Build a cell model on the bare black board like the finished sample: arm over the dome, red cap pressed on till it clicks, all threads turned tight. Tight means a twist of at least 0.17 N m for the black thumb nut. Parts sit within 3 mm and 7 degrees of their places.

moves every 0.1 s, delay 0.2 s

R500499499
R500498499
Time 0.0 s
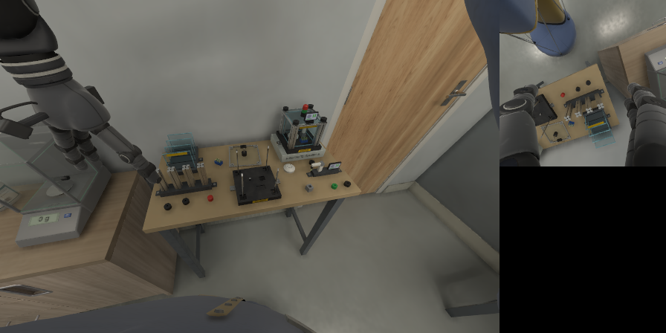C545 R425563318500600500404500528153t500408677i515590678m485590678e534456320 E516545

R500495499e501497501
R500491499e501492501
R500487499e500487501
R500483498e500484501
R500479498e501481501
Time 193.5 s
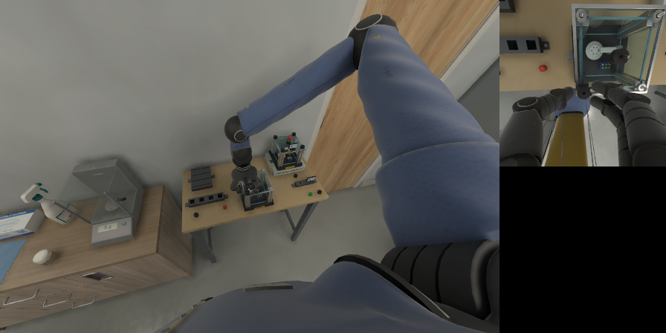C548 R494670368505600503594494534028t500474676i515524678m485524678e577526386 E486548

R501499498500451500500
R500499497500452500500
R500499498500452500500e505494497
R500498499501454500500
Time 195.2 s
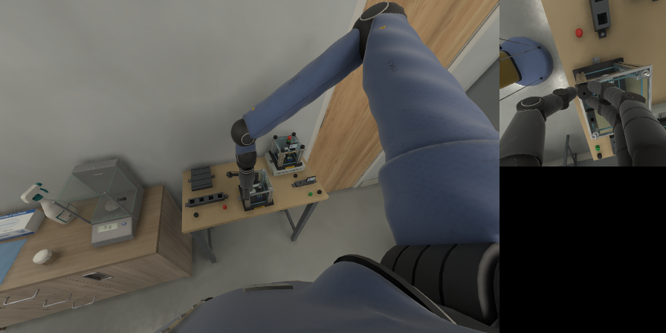C548 R494671367500600507507493599015t500480676i515517678m485517678e578522385 E486548

R498499499500545500500t500524489m500482493
R497499500501548500500t500522490i500481492m500484494
R497499500500549500500t500521490m500485494
R497498500500550500500i500482493m500486494
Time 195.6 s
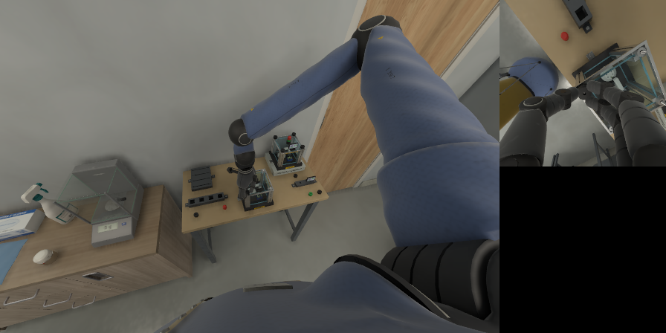C548 R493671367502600506556494583011t500482676i515516678m485516677e579530386 E486548

R498499500500551500500t500520491e503509501
R498499501500552500500
R498499501500552500500m500487495
R499499501500551500500e510511499
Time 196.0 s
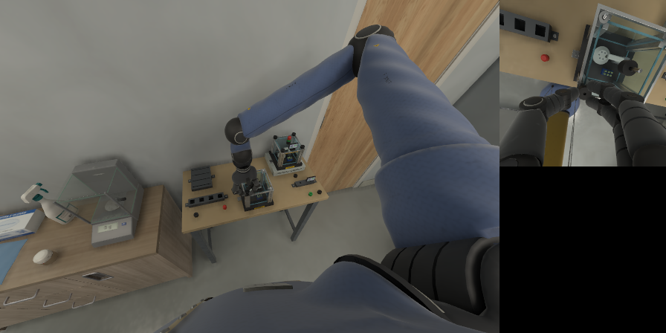C548 R493672367505600503597495524012t500482676i515516678m485516677e580534386 E486548

R499499500500550500500
R499499501500552500500
R500499501500553500500e513508497
R500499500500552500500e512501497
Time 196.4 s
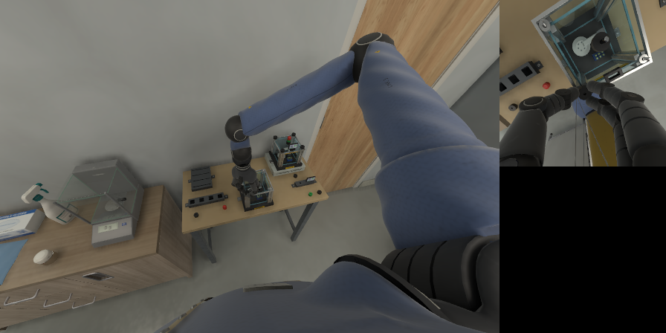C548 R493672368505600498587495451012t500482676i515517678m485516677e584539386 E486548

R500498500500549500500
R500499500501550500500
R500499499501550500500e518513496
R500498499500551501500t500518492i500482493
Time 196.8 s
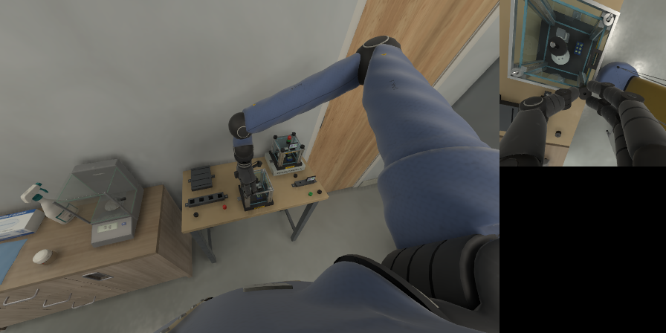C548 R494671369502600495531495405012t500483676i515517678m485517677e589540385 E486548

R500499499500551501500e519510495
R500499498500551500500
R500499498500549500500
R500499498501548500500e515510496
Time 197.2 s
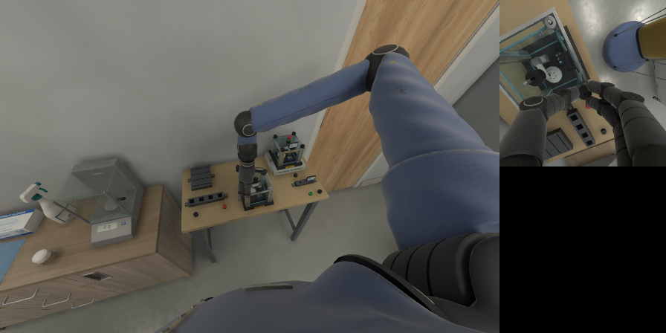C548 R494671369497600495458494410012t500482676i515517678m485516677e595544383 E486548

R500499498501549500500
R499499497500549501500
R499499497500548501500e509509497
R499499497500546500500m500489496
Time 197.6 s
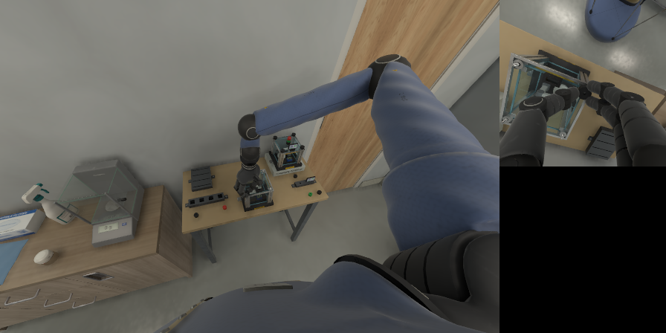C548 R495672368494600498409494460012t500482676i515516678m485516677e600550382 E486548

R499498497500546500500
R498498497501547500500e501507500
R498499497501547500500
R498499497500546500500e496504501
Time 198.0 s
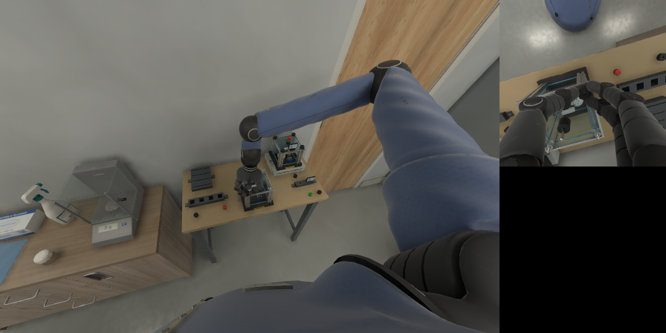C548 R495672368493600502404493527012t500482676i515516678m485516678e600552382 E486548

R498498498500538500500
R499499499500520500500
R499499499500506500500i500484493
hold
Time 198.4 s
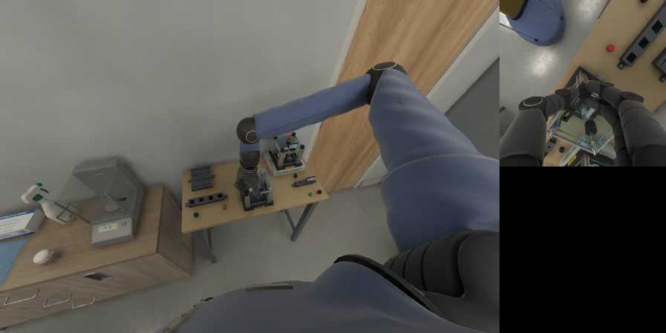C548 R494671367495600506435493576012t500482676i515515678m485516678e598553382 E486548

hold
R499497499t500511496i500491497m500493498e502494500
R499497499500497500500t500501500i500499500m500499500e501490500
R499496500500482500500t500499500i500501500m500501500e503491499
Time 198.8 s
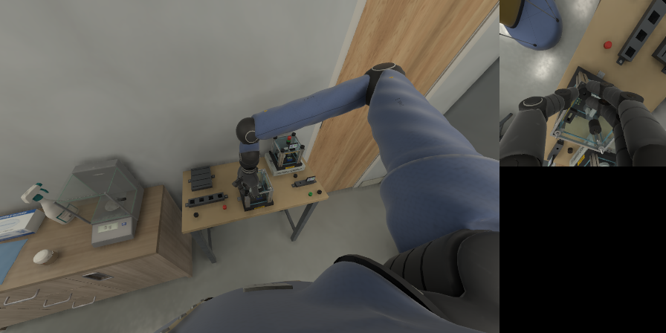C548 R494671367495600505436493577012t500482676i515516678m485517678e597552383 E486548

R498496500500465500500t500498500i500502500m500503500
R499497500500456500500t500498499i500503499m500504499e509495497
R499497500500454500500t500496499i500507500m500506500
R499498500501454500500t500495499m500505500e506495498
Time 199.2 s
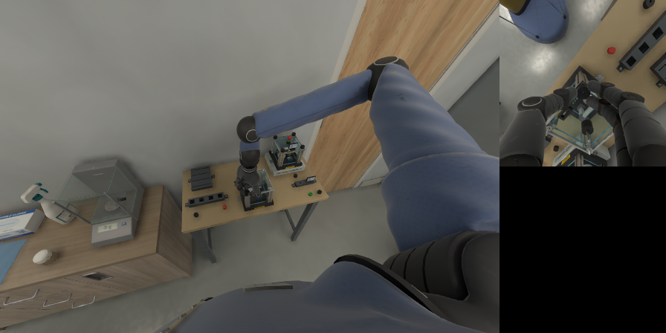C548 R494670367494600504414493551018t500478677i515518678m485519678e598548382 E486548

R499499500500453500500t500496500
R499499500500452500500t500499500e501494499
R499499500500452500500
R499498499500452500500e495491501
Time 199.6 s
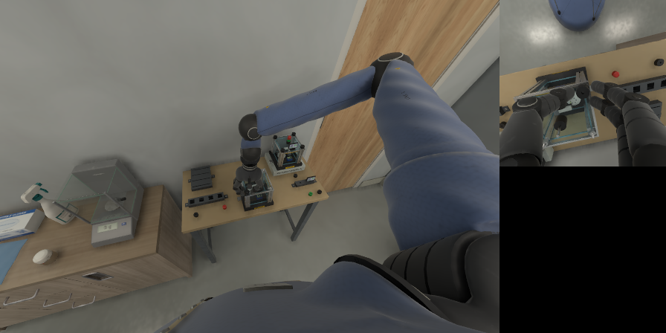C548 R494670368493600500401493485028t500473676i515524678m485524678e598546382 E486548

R499498499500452499500
R498499500501451500500
R498500499500450500500e491492502
R499498499500451500500
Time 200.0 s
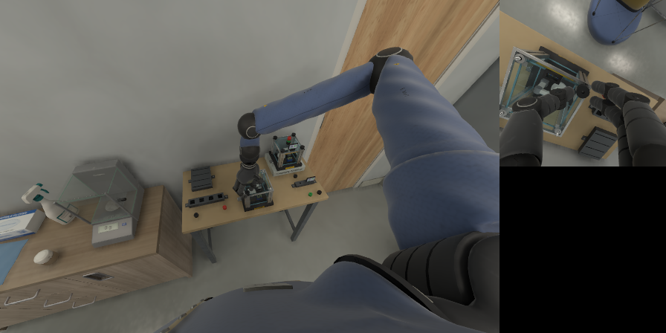C548 R494671368496600496435494424028t500474676i515524678m485524678e595544383 E486548

R499498499500466499500
R499498499500486499500
hold
hold
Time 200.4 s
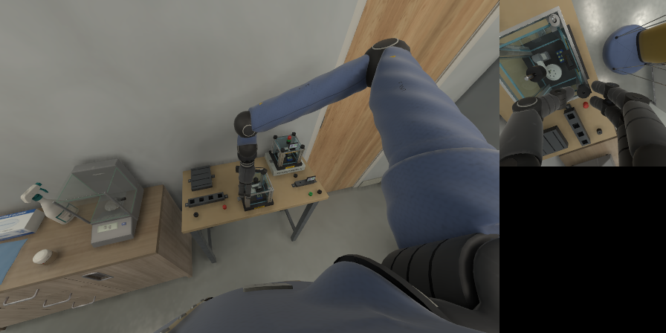C548 R494670368499600495487494401028t500474676i515524678m485524678e591539384 E486548

hold
R499501499t500506500i500494499m500494500
R498503500501500500500t500511500m500490500
R498503500501501500500i500495500m500495500
R499500499500502500500t500504500i500496500m500495500
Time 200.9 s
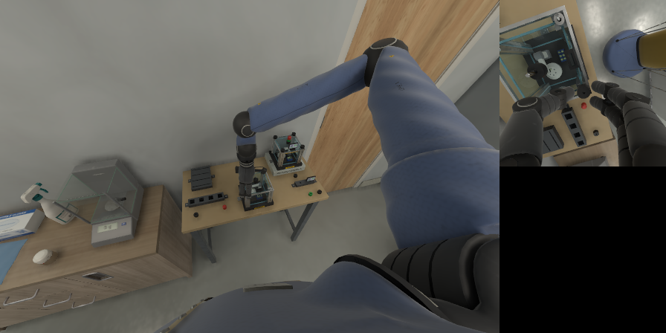C548 R494671368499600495487495401022t500477676i515522678m485521678e591539384 E486548

R500499498500503500500t500503498i500495498m500497498
Rt500513494i500488496m500489496
R499500498500502500500t500522489i500482493m500483493
R499499498500506500500t500523489i500482493m500484493
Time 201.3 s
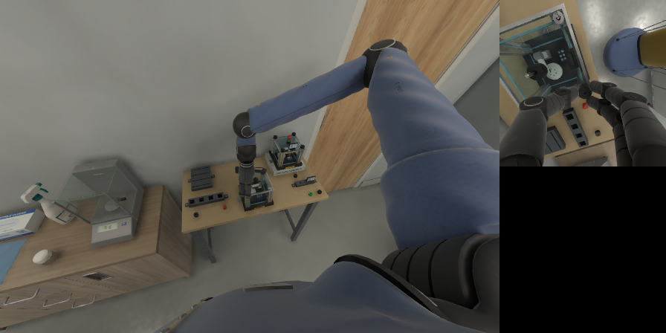C548 R494671369499600495484495401014t500481676i515519678m485516678e591540384 E486548

R500499498500523500500t500520490i500484493m500487494e510503498
R501499498500540501500t500521490i500483493m500486494
R501498498501548500500t500522489i500483493
R501498498500549500500t500523489i500482493m500485494e514512496
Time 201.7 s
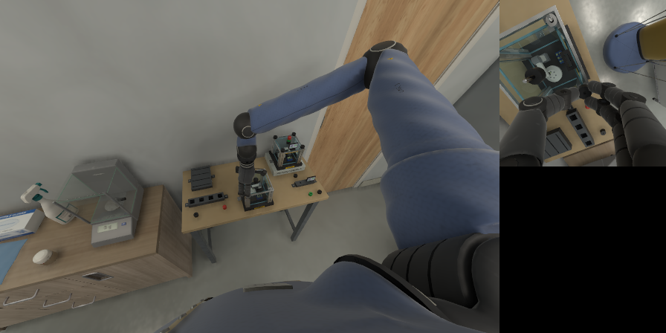C548 R494671369497600495463495407011t500483675i515518677m485514677e594542383 E486548

R501499497500549500500t500521490i500483493m500486494
R501498497500549500500t500523489i500482493m500485494e512510496
R500498497500548500500
R500498496500547500500e507507499
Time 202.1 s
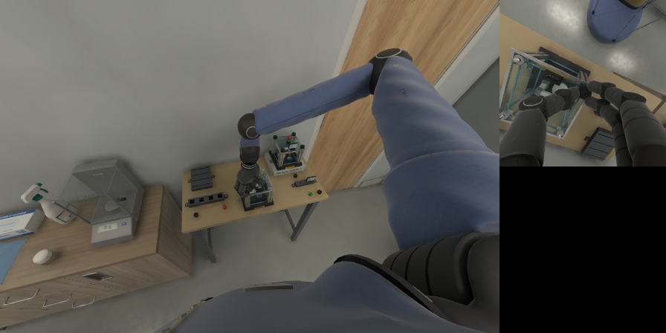C548 R495671368495600498411494454011t500483675i515518677m485514677e598546382 E486548

R500499496500547500500
R499499496500547500500
R499498496501539500500
R499499498501521500500t500522489i500484493m500483492
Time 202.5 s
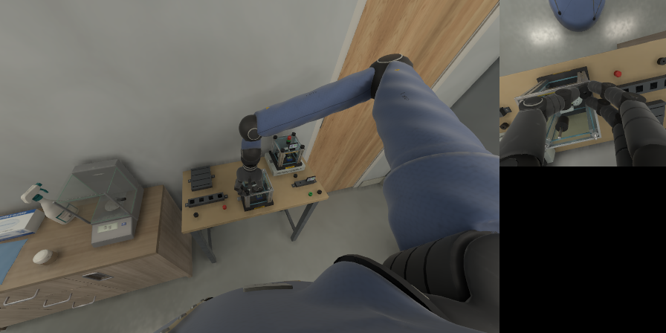C548 R495672368494600502402494521011t500483675i515518677m485515677e599550382 E486548

Rt500521490i500486494m500480491e503497498
hold
hold
R500499500500515500500
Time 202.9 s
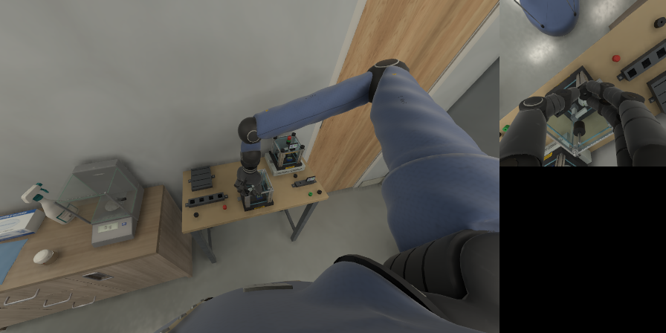C548 R495672367494600504411493545011t500483675i515515677m485518678e599550382 E486548

R499499499500530500500
R499498499500536500500
R499498500500534500500e497500501
R500499500500523500500
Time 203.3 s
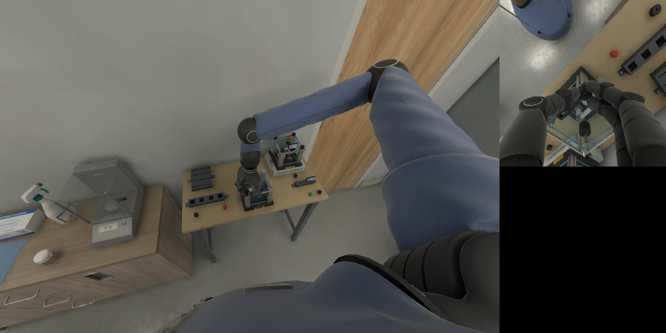C548 R495672367495600505426493567011t500484675i515515677m485518678e598552383 E486548

Ri500490495m500477490
hold
Ri500492496m500476490
R502498501501498500500t500516493i500494497m500482493
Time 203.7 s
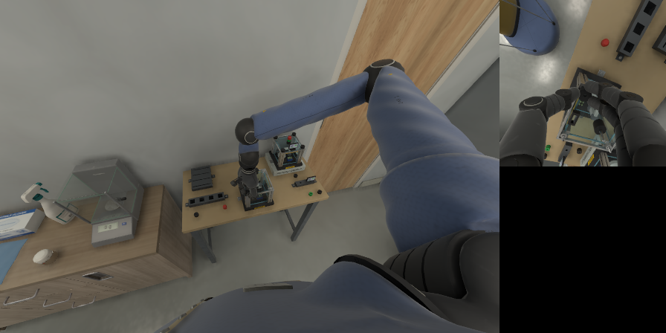C548 R495671367496600506445493584010t500484675i515512676m485519678e597551383 E486548

R503498502501484500500t500505498i500498499m500494498
R503498502500471499500t500499500i500501500m500501500
R502496502500475499500t500498500i500501500m500502500e506495498
R501495502500485500500t500497500i500502500m500503500e506493498
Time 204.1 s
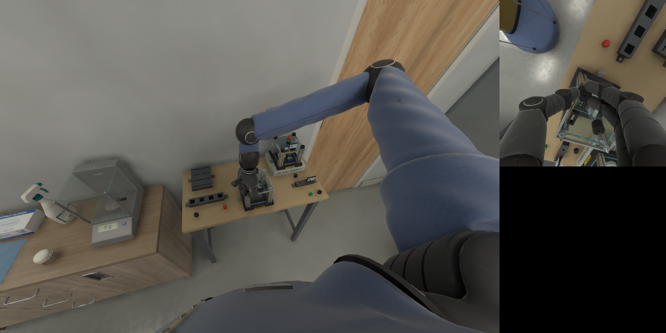C548 R495671367495600505433493574012t500483675i515514676m485520678e598551383 E486548

R501492502500492500500t500496500i500502499m500504500
R500488501501495500500t500487500i500513500m500510500
R498481499501496500500t500489501i500515500m500508500
R493478497500494500500i500512501
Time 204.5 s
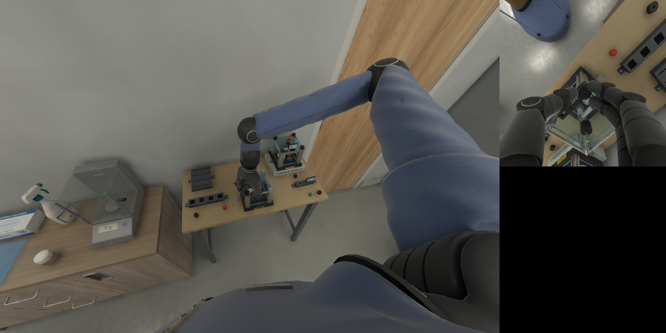C548 R495670367495600504419493559021t500478676i515519677m485524678e599549382 E486548

R480480495500486499500i500504501
R466488493500477499500t500499500e468491509
R453498492500469499500t500499500e455497512
R449507491500465500500e450503511
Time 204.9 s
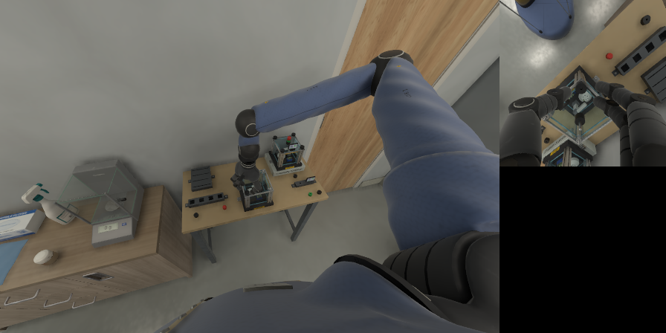C548 R489662366494600504411493545040t500469676i515531678m485531678e590543385 E486548

R448513490500464500500e448508510
R449517490500464500500e448511509
R451521490500465500500e448513506
R450522491500465501500e450512504
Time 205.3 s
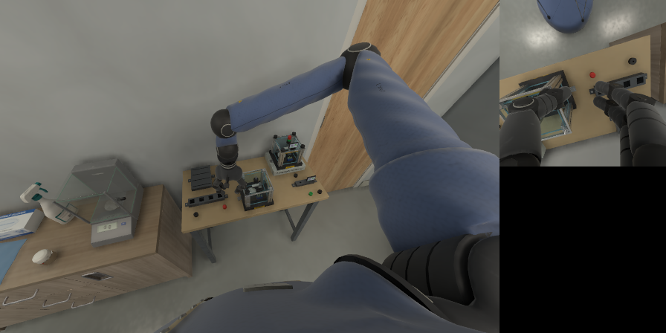C548 R469665363494600501400494497041t500468676i515531678m485531678e568544389 E486548

R453527490500467501500
R452525492501467501500
R455529491501469500500
R456532491501470500500e449517494
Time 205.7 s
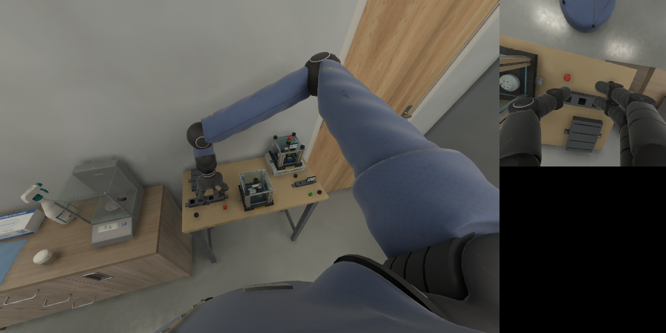C548 R448676360495600498414494449041t500468676i515531678m485531678e545551390 E486548

R459535492500472501500e454518493
R465536494500475501500e460518492
R477532496501483501500
R488525497501492501500
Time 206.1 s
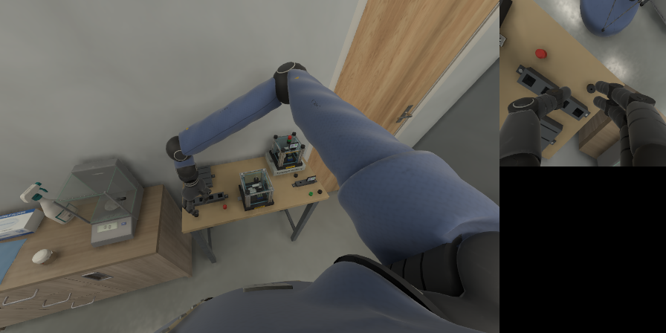C548 R431690357497600495444495417041t500468676i515531678m485531678e524557387 E486548

R497514498
hold
R500500499
hold
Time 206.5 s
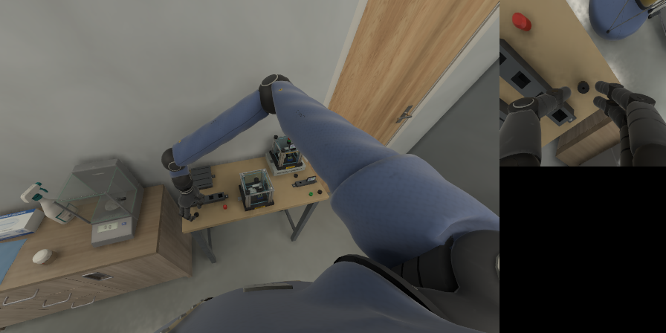C548 R426699356497600495454495411041t500468676i515531678m485531678e520562386 E486548

R499499499
hold
hold
hold
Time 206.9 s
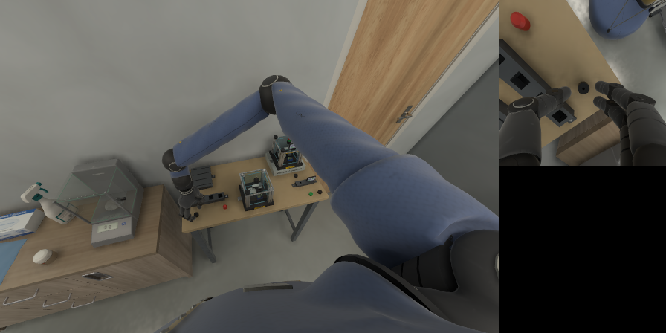C548 R426699356497600496454495412041t500468676i515531678m485531678e520562386 E486548

hold
R499508498t500504500i500496500m500495500
R498517498t500512500i500488500m500487500
R499517498i500488500m500487500
R499510499500499500500i500493500m500493499
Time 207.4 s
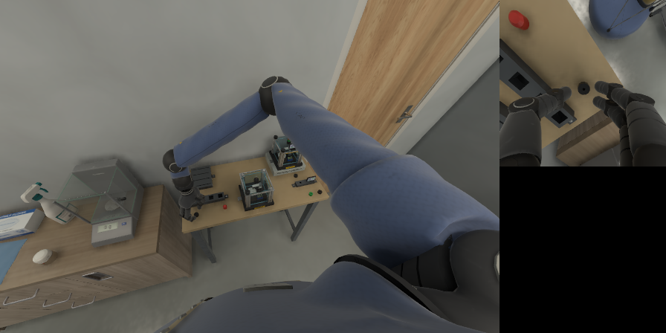C548 R426703356497600496454495412032t500472677i515527678m485526679e519565386 E486548

R499504499t500507498i500495499m500494498
R499501499500500500500t500503500i500497500m500496500
Rt500505498i500495498m500495498
Rt500513495i500488496m500489496
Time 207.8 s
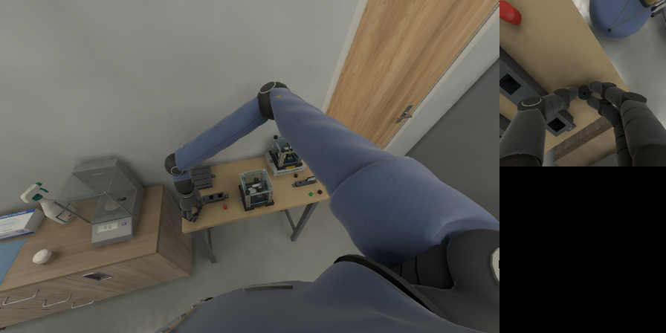C548 R426706356497600496454495411016t500481676i515519678m485518678e519567385 E486548

Rt500521490i500483493m500483493
Rt500520491i500485494m500485494
Rt500519492i500485494
R500500498
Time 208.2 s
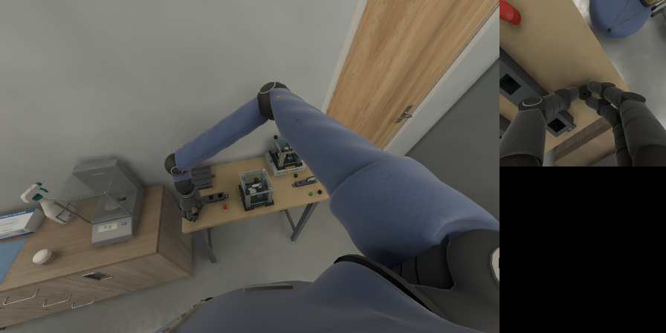C548 R426706356497600496454495411012t500482675i515517677m485515677e519567385 E486548

Rt500518492
Rm500487495
hold
R499498499t500517493
R500489499500499500500
R503478501500497500500
R512467506500488500500e510470505
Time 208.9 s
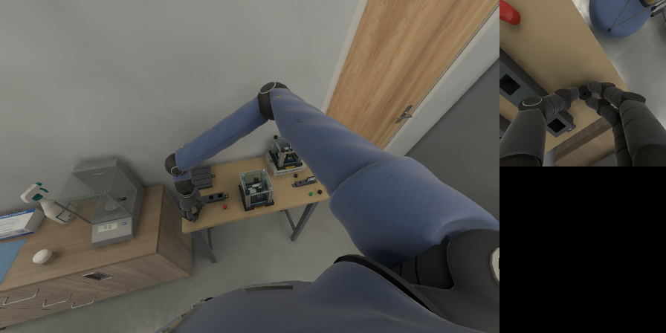C548 R426706356497600495454494411012t500482675i515517677m485515677e519566385 E486548

R523464511500478500500e517460507
R532463517500469500500
R537466519500464499500
R540467522500462499500
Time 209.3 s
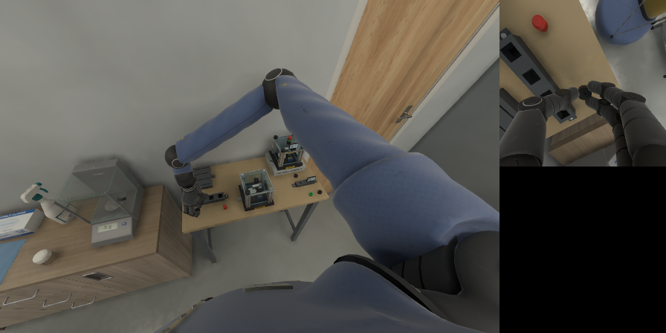C548 R433692360497600496475495403012t500482675i515517677m485515677e527550388 E486548

R540472521499461499500e527459501
R541473522500459499500
R542474522500458499500
R543476521500459499500
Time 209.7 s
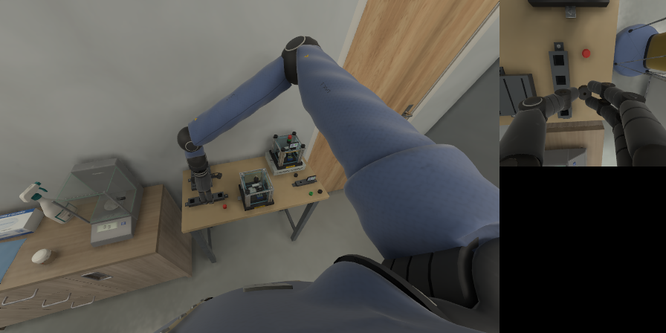C548 R450680369501600495531495405012t500482675i515517677m485515677e539532388 E486548

R543476522500458499500e528463494
R544477523500457499500e527463492
R543479523500457499500e529467492
R544480522500457499500e530470491
